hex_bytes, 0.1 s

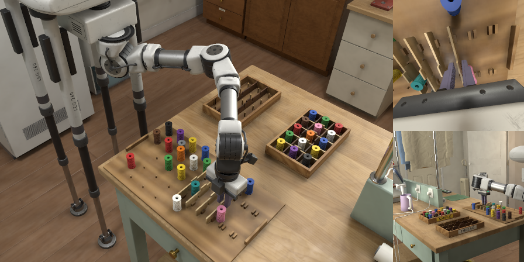R 87 926 690, -1 100 0, 73 0 -69, 16. Base. Camera 1874, 1 69 73, 100 -1 0

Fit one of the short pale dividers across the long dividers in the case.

7FF7FD817800800800DAD800800800
